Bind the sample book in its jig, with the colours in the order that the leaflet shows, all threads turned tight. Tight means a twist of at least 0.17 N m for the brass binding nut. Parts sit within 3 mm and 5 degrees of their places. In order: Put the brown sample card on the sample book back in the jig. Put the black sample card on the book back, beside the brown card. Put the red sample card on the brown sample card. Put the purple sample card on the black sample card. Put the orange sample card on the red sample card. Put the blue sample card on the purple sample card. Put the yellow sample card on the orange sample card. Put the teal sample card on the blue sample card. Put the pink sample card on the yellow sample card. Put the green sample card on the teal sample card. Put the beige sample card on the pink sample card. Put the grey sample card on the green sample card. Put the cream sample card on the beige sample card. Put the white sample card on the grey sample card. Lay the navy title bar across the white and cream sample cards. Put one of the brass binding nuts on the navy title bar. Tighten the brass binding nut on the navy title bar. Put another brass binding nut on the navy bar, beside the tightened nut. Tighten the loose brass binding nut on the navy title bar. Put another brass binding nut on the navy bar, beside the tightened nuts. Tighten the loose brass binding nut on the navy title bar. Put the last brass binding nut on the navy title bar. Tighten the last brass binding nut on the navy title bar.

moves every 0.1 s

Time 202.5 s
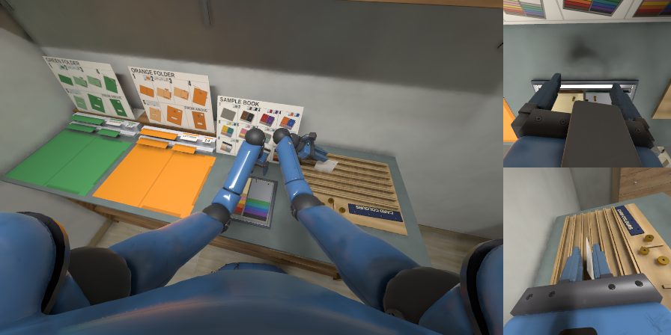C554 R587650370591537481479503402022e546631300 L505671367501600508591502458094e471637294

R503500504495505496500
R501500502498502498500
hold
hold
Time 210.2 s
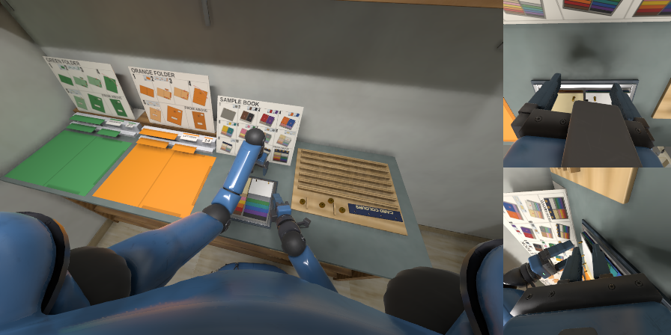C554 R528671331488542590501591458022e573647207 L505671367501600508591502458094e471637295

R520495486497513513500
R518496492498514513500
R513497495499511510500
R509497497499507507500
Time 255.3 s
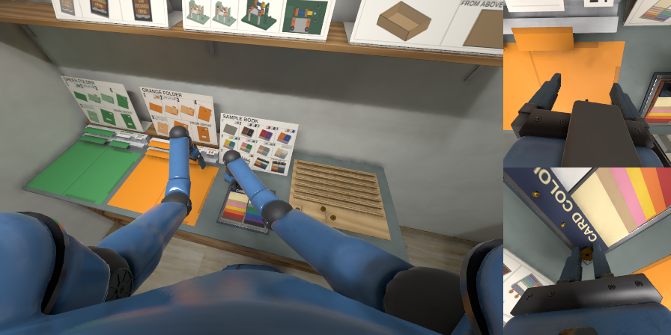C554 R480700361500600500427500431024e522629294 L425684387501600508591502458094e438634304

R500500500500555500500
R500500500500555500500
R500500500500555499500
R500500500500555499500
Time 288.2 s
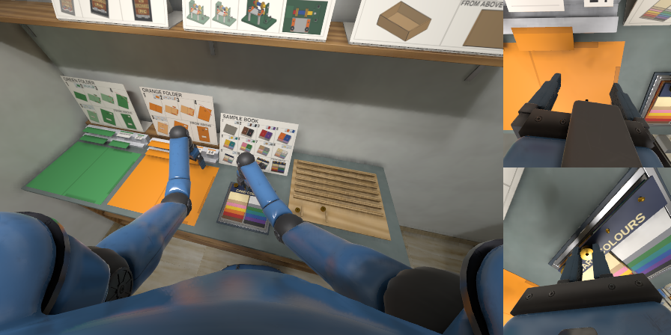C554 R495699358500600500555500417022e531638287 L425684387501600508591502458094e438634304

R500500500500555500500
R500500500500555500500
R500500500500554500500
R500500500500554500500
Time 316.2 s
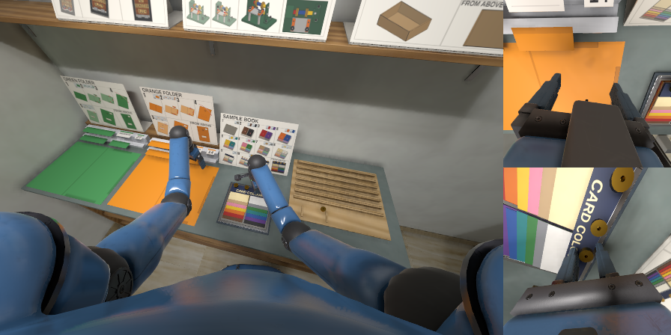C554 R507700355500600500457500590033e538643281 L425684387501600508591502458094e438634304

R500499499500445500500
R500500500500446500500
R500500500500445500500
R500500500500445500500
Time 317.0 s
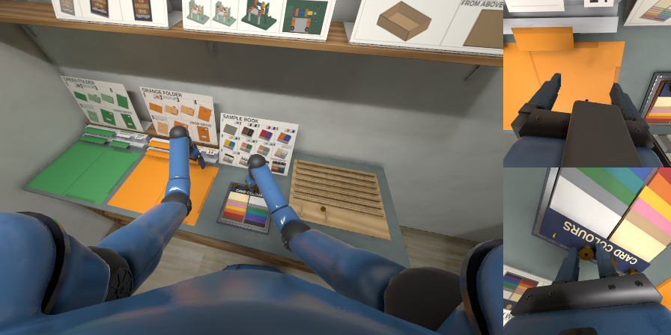C554 R506700355500600500416500446033e537643282 L425684387501600508591502458094e438634304

R501500499500445500500
R500499500500445500500
R500499500500445500500
R500500500500445500500
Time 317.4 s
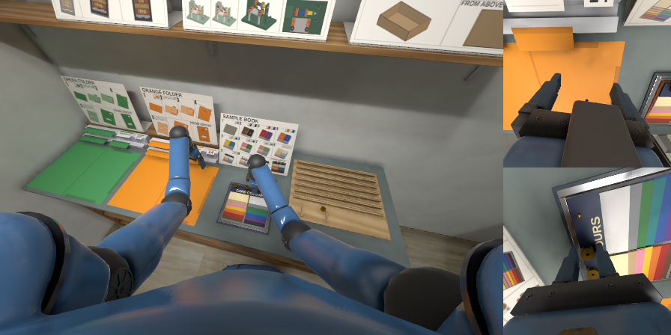C554 R507700355500600500485500401033e537643282 L425684387501600508591502458094e438634304

R500500500500446500500
R500500500500446500500
R500499500500445501500
R500499499500445501500
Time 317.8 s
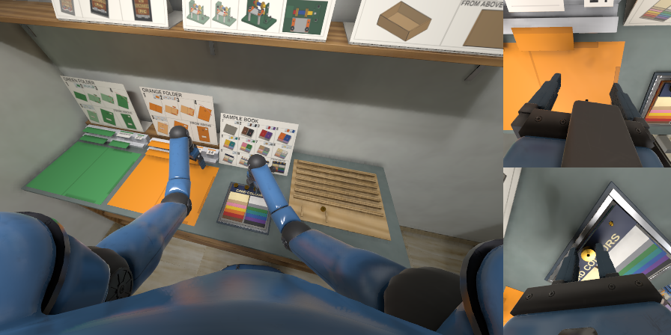C554 R507700356500600500563500423033e538643282 L425684387501600508591502458094e438634304

R500500499500445500500
R500500500500449500479
R500499500500469500500
R500499500500490500500
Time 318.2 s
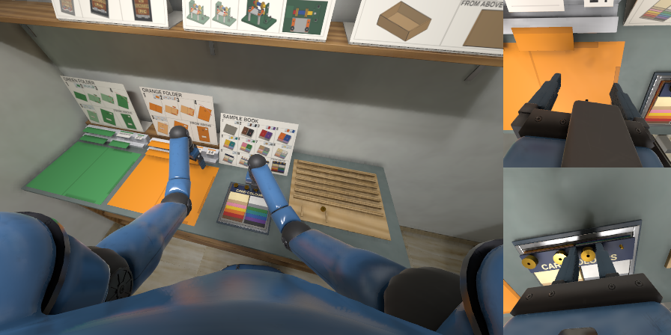C554 R507700355500600500598500481033e537643282 L425684387501600508591502458094e438634304

hold
hold
R499500500
R499500500501504500500
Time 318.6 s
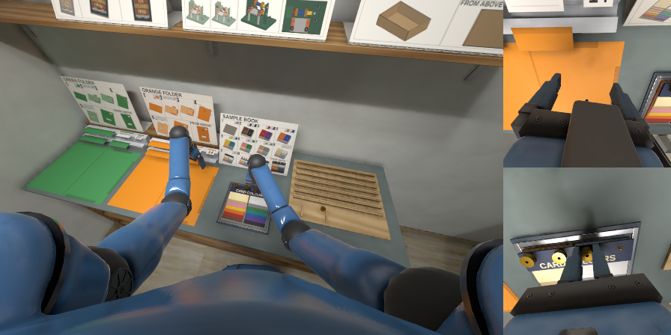C554 R507700355501600499598499482022e537643282 L425684387501600508591502458094e437634304

R499500500501523500500
R499500500500544500500
R499500500500554500500
R498500500500556500500
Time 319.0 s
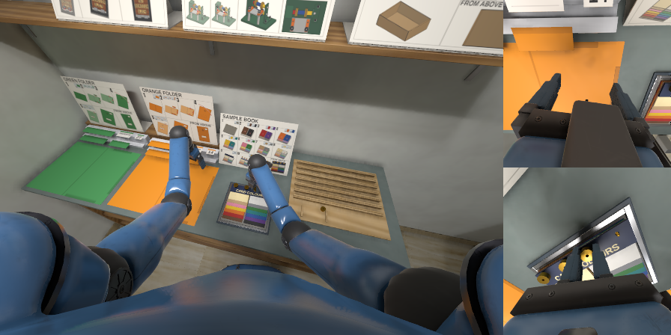C554 R507700355500600500581499441022e537643282 L425684387501600508591502458094e437634304

R498500500500555500500
R498500500501555500500
R498500501501556500500
R498500501500556500500 L499500500
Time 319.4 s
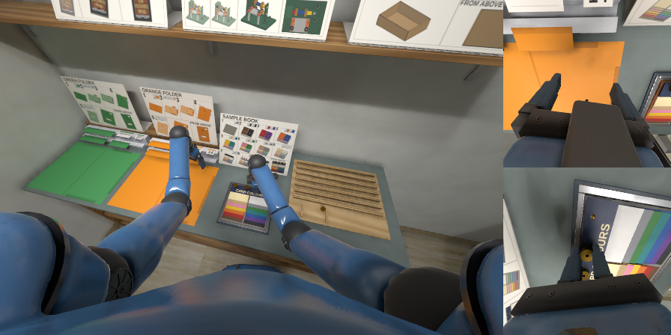C554 R507700355500600500499500400022e537643282 L425684387501600508591502458094e437634304

R498500501500556500500
R498500501500556500500
R498500501500556500500
R498500502500555500500
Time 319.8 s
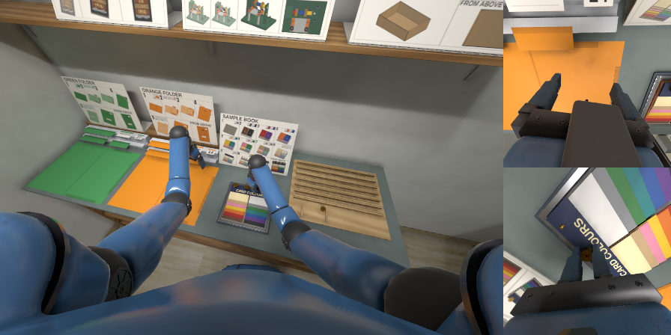C554 R507700355500600500424500435022e537643282 L425684387501600508591502458094e437634304

R498500502501555500500
R498500502501556500500
R498500502500556500500
R499500502500556500500
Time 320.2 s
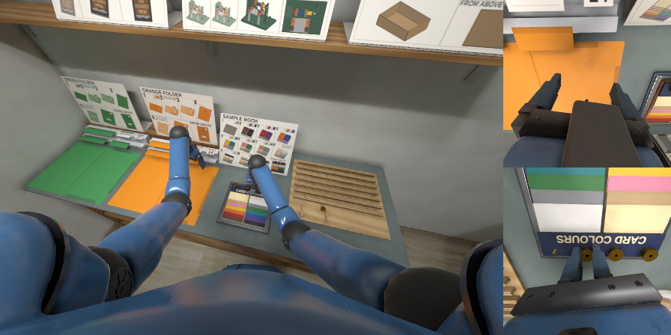C554 R507700355500600500401500514022e537643282 L425684387501600508591502458094e437634304

R499500502500556500500
R499500502500555499500
R499500502500555499500
R499500502501556500500
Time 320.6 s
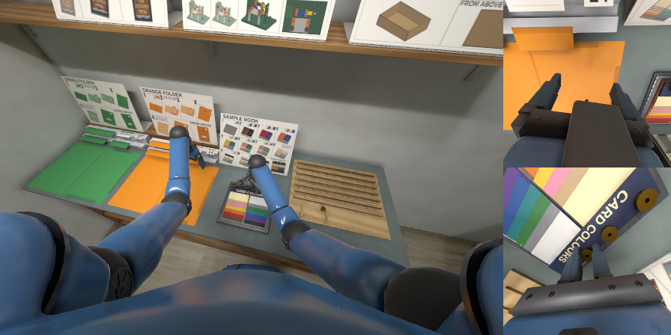C554 R507700355500600499444500583022e537643282 L425684387501600508591502458094e437634304

R499500501501556500500
R500500501500556499500
R500500501500556499500
R500500501501555500500
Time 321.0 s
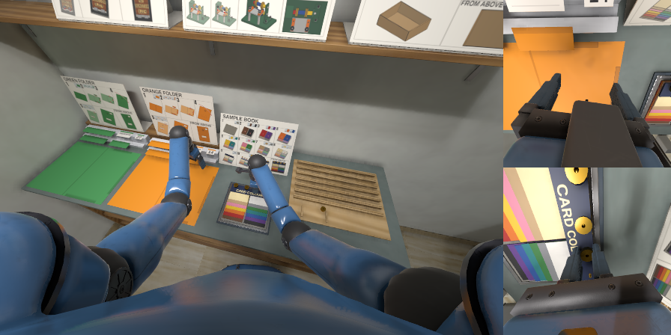C554 R507700355500600499515501599022e537643282 L425684387501600508591502458094e438634304

R500500501501555500500
R500501501500551499500
R499500500500532499500
hold
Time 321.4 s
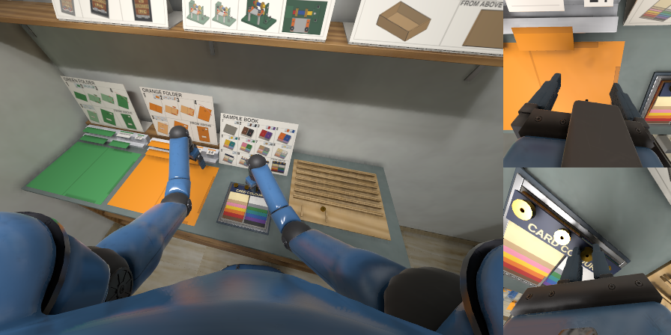C554 R507700356500600500582500558022e537643282 L425684387501600508591502458094e437634304

hold
hold
R500500500500500500511
hold
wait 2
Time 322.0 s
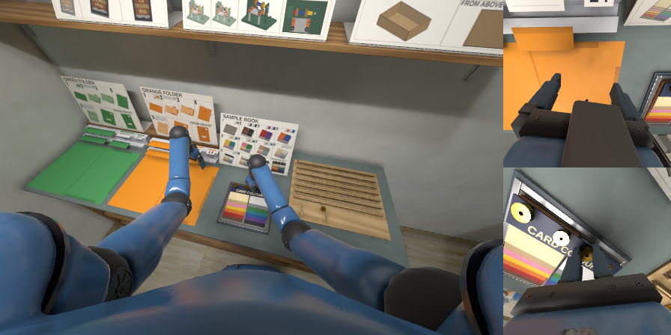C554 R507700355500600500583500556023e538643282 L425684387501600508591502458094e438634304

hold
hold
R500500500500496500500
R500500500500476500500
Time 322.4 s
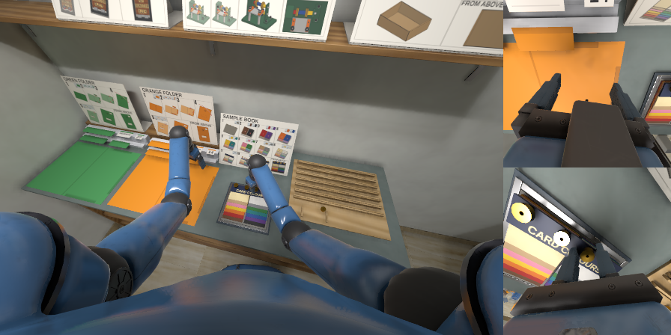C554 R507700355500600500582500557033e538643282 L425684387501600508591502458094e438634304

R500500500500455500500
R500499499500447500500
R500499499500446500500
R500500500500446501500
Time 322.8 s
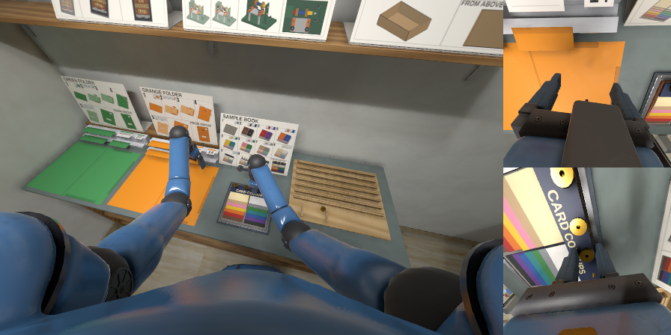C554 R507700355501600500519500598033e537643282 L425684387501600508591502458094e438634304

R500500500500445501500
R500499500500445500500
R500499500500445500500
R500499500500445500500
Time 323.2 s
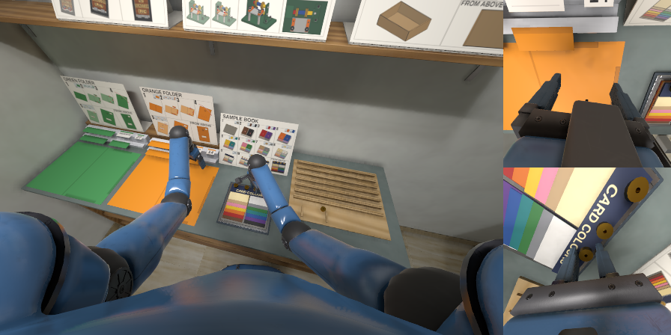C554 R507700355500600500439500579033e537643282 L425684387501600508591502458094e438634304

R500500500500446500500
R500500499500446500500
R500499499500445500500
R500499500500445500500
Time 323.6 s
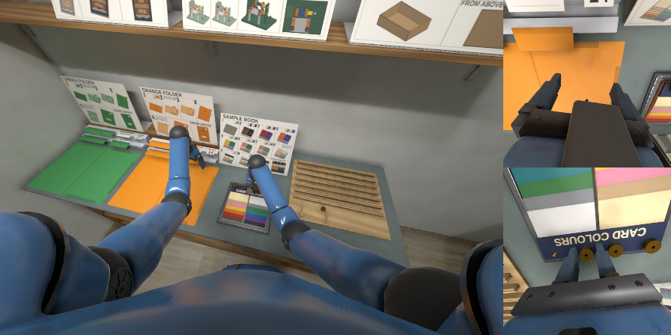C554 R507700355500600500402500518033e538643281 L425684387501600508591502458094e438634304

R500500500500445500500
R500500500500445500500
R500499500500445500500
R500499500500446500500
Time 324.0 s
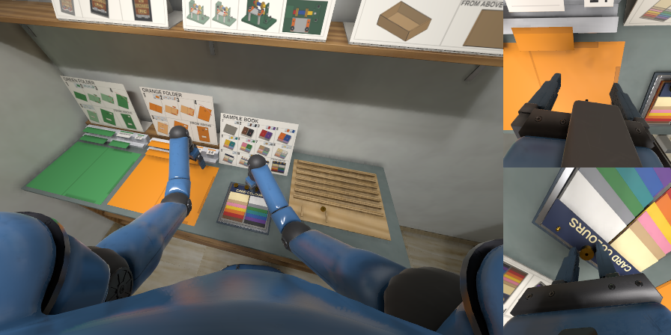C554 R507700355500600500429500430033e537643282 L425684387501600508591502458094e438634304

R500499500500446500500
R500499500500445500500
R500499500500445500500
R500500499500446500500
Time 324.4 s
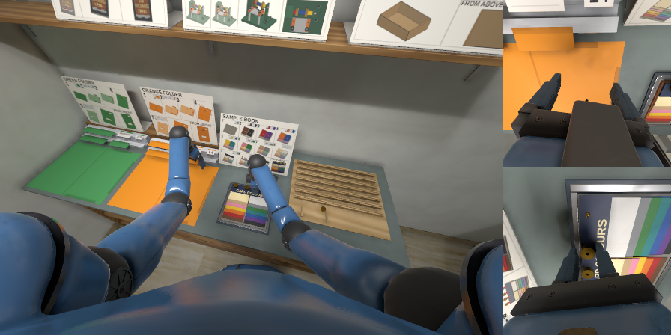C554 R507699356500600500495500400033e537643282 L425684387501600508591502458094e438634304

R500500499500446500500
R500500500500445500500
R500499500500445500500
R500499500500445500500
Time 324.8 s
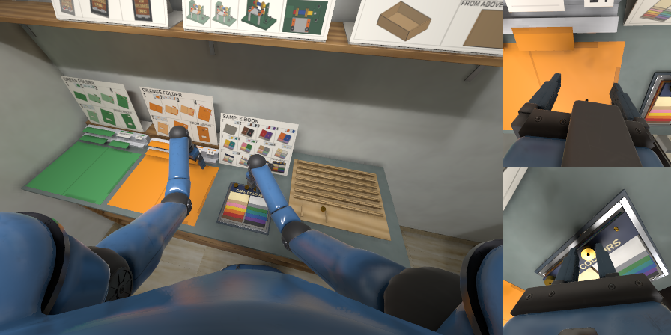C554 R506700355500600500571500430033e537643282 L425684387501600508591502458094e438634304

R500499500500449500479
R500500500500469500500
R500500499500490500500
hold
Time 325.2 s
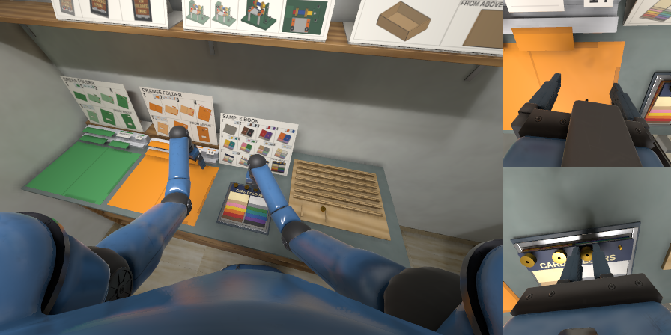C554 R507699355501600500598499482023e537643282 L425684387501600508591502458094e438634304

R499500500500504501500
R499500500500524500500
R499500500500545500500
R499500500500553500500
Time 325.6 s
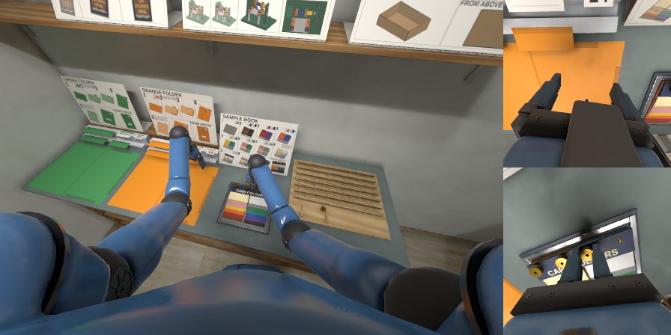C554 R507699356501600500586499449022e537643282 L425684387501600508591502458094e437634304

R498500500500555500500
R498500500501556500500
R498500500501556500500
R498500500500556500500
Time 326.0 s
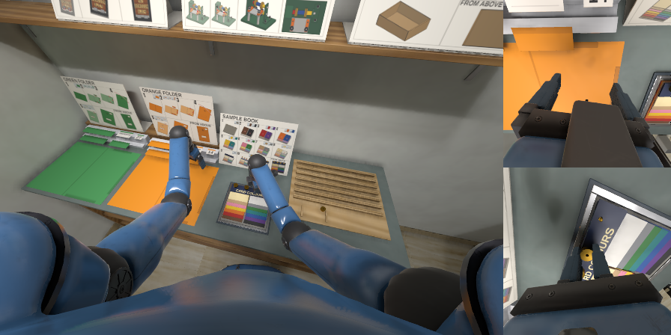C554 R507700355500600500520500402022e537643282 L425684387501600508591502458094e437634304

R498500501500556500500
R498500501500556500500
R498500501501555500500
R498500501501555500500
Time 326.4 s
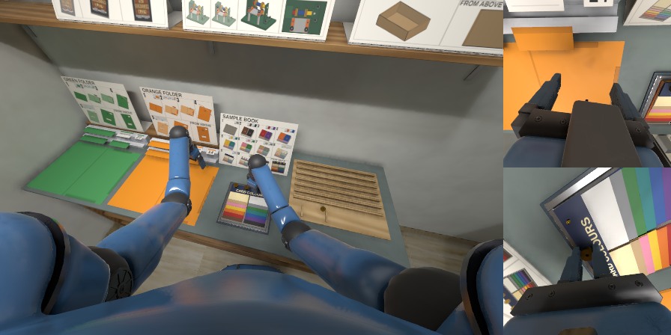C554 R507700355500600500440500420022e537643282 L425684387501600508591502458094e437634304

R498500502500556500500
R498500502500556500500
R498500502501555500500
R498500502501556500500
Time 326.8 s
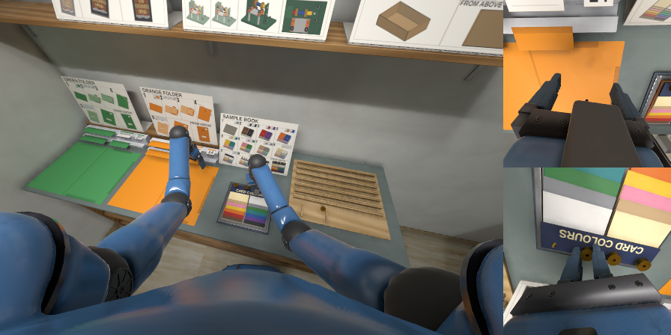C554 R507700355500600499400500492022e537643282 L425684387501600508591502458094e437634304

R499500502501556499500
R499500502501555499500
R499500502501556500500
R499500502500556500500
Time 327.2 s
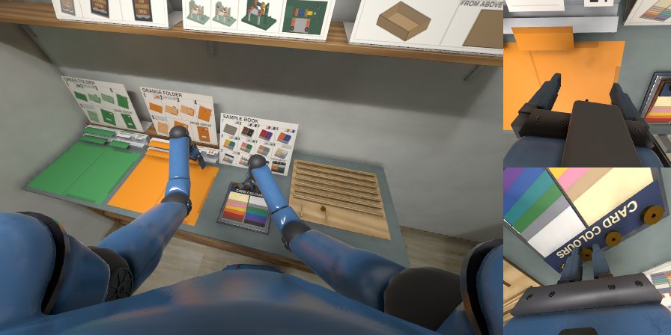C554 R507700355500600500428500569022e538643282 L425684387501600508591502458094e438634304

R499500502500556500500
R500500502500556500500
R500500501500556499500
R500500501500556499500
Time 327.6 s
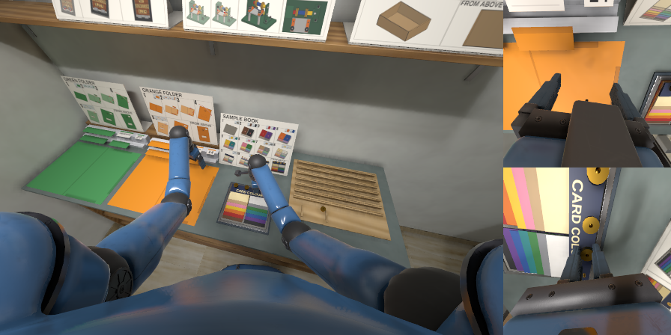C554 R507700355500600500494500600022e537643282 L425684387501600508591502458094e438634304

R500500501500555500500
R500500501500555500500
R500500500500552500500
R500500500500532500500
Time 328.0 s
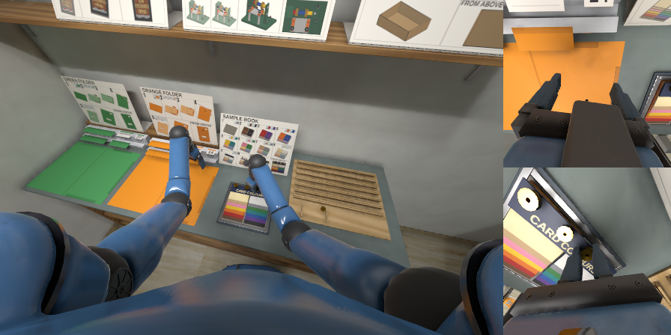C554 R507700355500600500577500564022e538643282 L425684387501600508591502458094e438634304

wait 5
R499501500
hold
hold
R500501500500500500511
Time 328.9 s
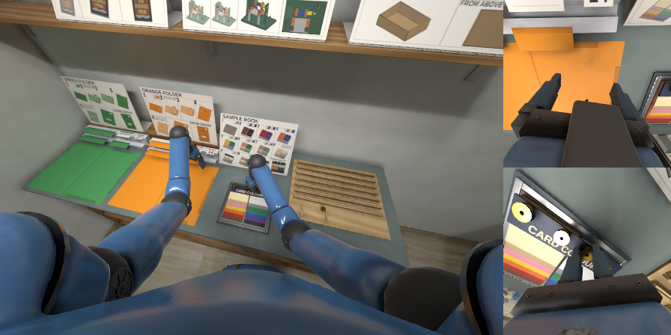C554 R507700356500600500582500557022e537643282 L425684387501600508591502458094e438634304

hold
hold
hold
hold
hold
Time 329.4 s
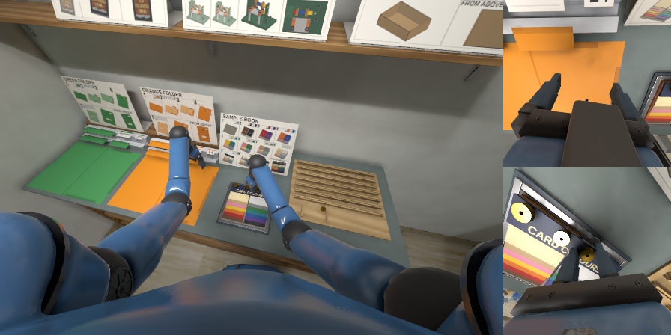C554 R507700355500600500582500557033e538643282 L425684387501600508591502458094e438634304

R500499500500488500500
R500499499500465500500
R500500499500450500500
R500500500500446500500
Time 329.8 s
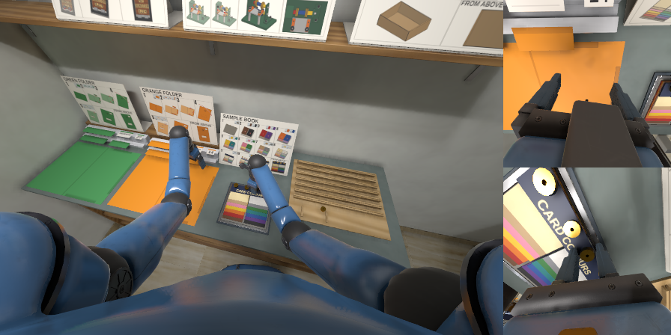C554 R507700355500600499539500592033e538643282 L425684387501600508591502458094e438634304

R500500500500445500500
R500500500500445500500
R500500500500445500500
R500499500500445501500
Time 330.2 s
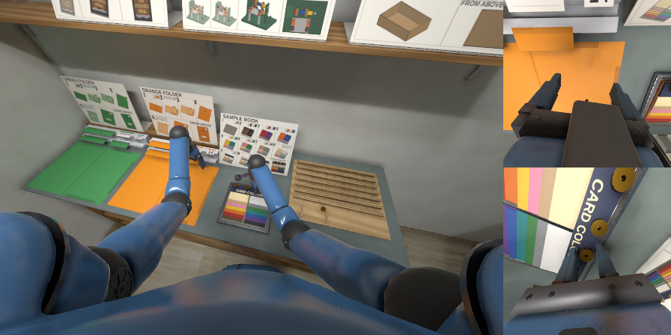C554 R507700355500600500457500590033e537643282 L425684387501600508591502458094e438634304

R500499499500446501500
R500500499500446500500
R500500500500445500500
R500499500500445500500
